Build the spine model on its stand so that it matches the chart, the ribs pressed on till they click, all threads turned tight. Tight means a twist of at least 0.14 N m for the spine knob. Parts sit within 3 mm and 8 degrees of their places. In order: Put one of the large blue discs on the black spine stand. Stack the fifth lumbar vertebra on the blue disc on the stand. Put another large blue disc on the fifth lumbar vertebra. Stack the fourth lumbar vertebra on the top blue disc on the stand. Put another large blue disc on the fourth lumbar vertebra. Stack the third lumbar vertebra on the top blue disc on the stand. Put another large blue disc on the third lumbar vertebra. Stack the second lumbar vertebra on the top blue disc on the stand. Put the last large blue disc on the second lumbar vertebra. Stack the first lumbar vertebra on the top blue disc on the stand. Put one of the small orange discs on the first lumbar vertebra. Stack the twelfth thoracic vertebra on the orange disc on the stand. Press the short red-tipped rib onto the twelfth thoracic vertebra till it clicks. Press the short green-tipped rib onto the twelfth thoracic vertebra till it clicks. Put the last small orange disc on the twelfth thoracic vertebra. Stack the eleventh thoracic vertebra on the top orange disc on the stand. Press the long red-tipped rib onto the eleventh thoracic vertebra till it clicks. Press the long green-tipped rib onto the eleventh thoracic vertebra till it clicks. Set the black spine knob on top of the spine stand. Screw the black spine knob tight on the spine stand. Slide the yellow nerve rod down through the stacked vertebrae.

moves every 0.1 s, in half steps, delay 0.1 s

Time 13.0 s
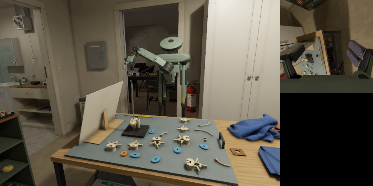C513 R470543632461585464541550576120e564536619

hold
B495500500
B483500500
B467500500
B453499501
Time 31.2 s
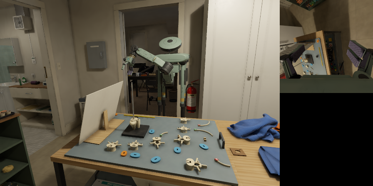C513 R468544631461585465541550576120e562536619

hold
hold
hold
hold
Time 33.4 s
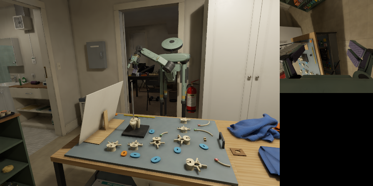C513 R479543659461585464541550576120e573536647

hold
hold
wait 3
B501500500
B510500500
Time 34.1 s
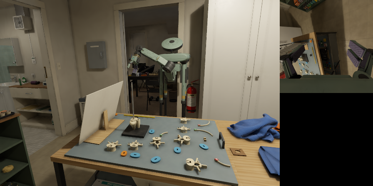C513 R479543660461585464541551576120e573536647

B524500500
B540500500
B550501501
B554501501
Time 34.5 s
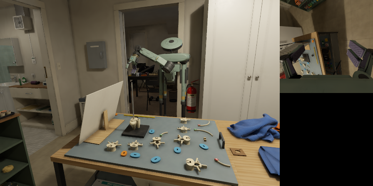C513 R474543646461585464541551576120e568536634

B548500501
B536500500
B519500500
hold
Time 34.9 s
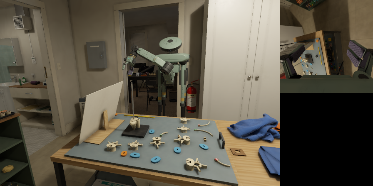C513 R468544631461585465541550576120e563536619

hold
hold
hold
hold
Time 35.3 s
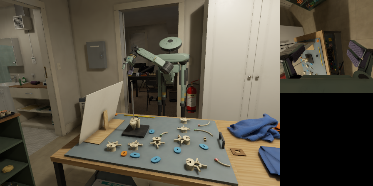C513 R469543632461585464541551576120e563536619

hold
hold
hold
hold
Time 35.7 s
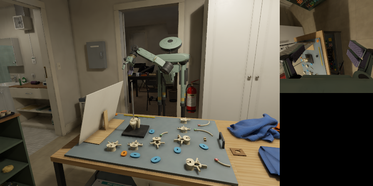C513 R469543632461585464541550576120e563536619

hold
B499500500
B490500500
B475500500
B459500499
B449500499
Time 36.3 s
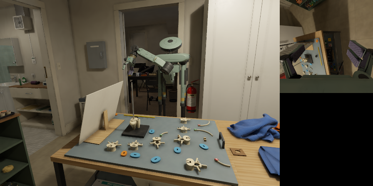C513 R471544637462585465541550576120e566536627

B447499499
B452499500
B464500500
B481500500
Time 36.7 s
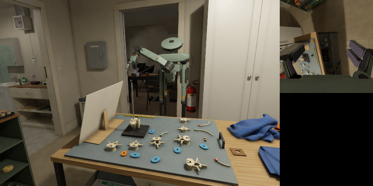C513 R478543658461585464541551576120e572536646

hold
hold
hold
hold
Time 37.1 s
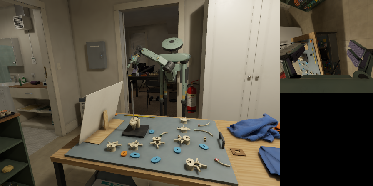C513 R479543660461585464541550576120e573536647

hold
hold
hold
hold
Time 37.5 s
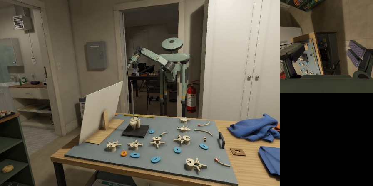C513 R479543660461585464541550576120e573536647

hold
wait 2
B505500500
B516500500
B533499500
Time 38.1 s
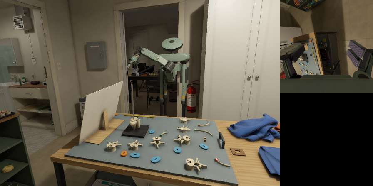C513 R478543659461585464541551576120e572536645

B546499500
B554499500
B552500500
B545500500
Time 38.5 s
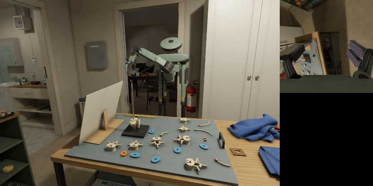C513 R472543644461585464541550576120e567536631

B529500500
hold
hold
hold
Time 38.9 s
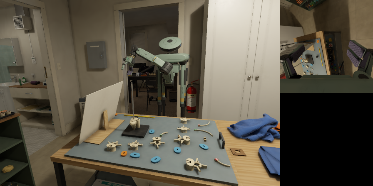C513 R467544631461585465541550576120e562536619

hold
hold
hold
hold
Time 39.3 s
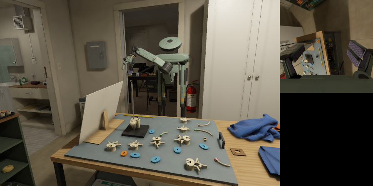C513 R468543632461585464541550576120e562536619

hold
hold
hold
hold
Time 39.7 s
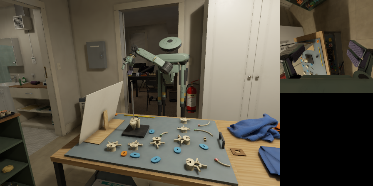C513 R468543632461585464541550576120e562536619

hold
B495500500
B483500500
B467500500
B453500500
B446500500
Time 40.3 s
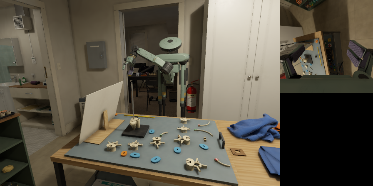C513 R471544640461585465541550576120e566536630

B448500500
B457500500
B472500500
hold
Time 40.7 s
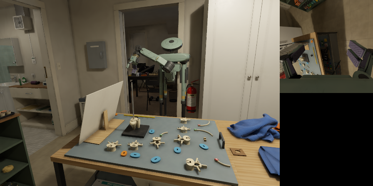C513 R478543660461585464541551576120e572536647

hold
hold
hold
hold
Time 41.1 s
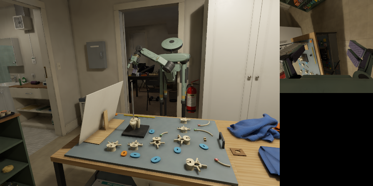C513 R478544660461585464541550576120e572536647

hold
hold
hold
hold
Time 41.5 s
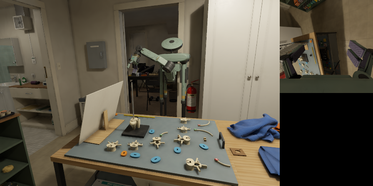C513 R478543660461585464541550576120e572536647

hold
hold
B505500500
B517500500
B533500500
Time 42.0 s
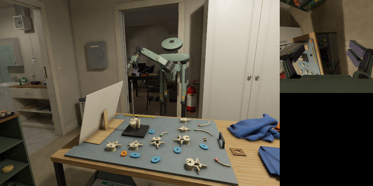C513 R478543659461585464541551576120e572536645

B547499501
B554499501
B552499501
B543500500
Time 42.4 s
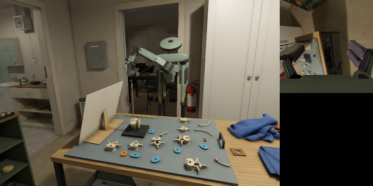C513 R471543641461585464541550576120e566536631

B528500500
hold
hold
hold
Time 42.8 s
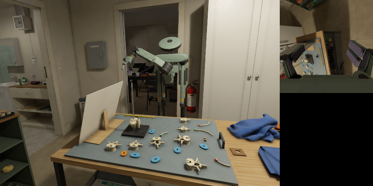C513 R467544631461585465541550576120e562536619

hold
hold
hold
hold
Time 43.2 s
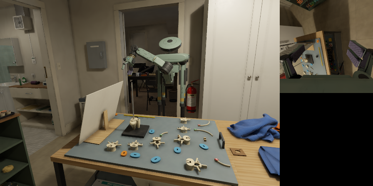C513 R468543632461585464541550576120e562536619

hold
hold
hold
hold
B495500500
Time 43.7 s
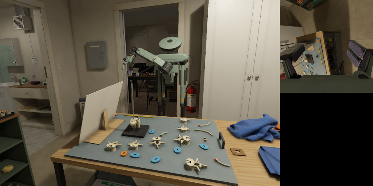C513 R468543632461585464541550576120e562536619

B483500500
B467500500
B454499500
B447499499
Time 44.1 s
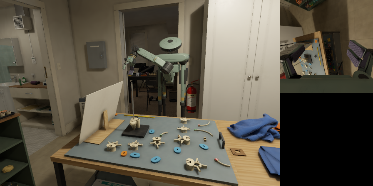C513 R472543642461585464541550576120e566536630

B447499499
B456500500
B471500500
hold
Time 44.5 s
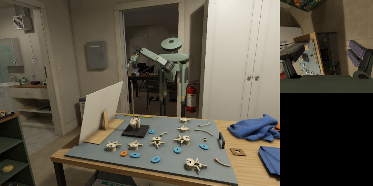C513 R478543661461585464541551576120e572536647

hold
hold
hold
hold
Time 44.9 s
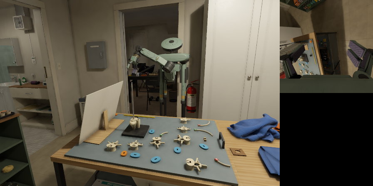C513 R478543660461585464541550576120e572536647

hold
hold
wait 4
B505500500
B517500500
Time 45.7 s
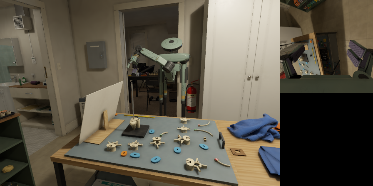C513 R478543660461585464541551576120e572536647

B533500500
B546500500
B553499500
B553499500
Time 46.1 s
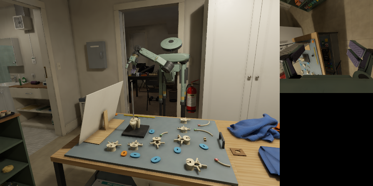C513 R473543647461585464541551576120e566536632

B544500500
B530500500
hold
hold
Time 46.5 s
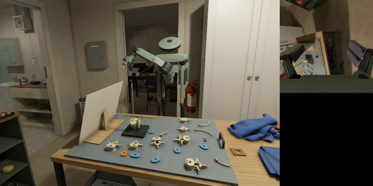C513 R467544632461585465541550576120e561536620

hold
hold
hold
hold
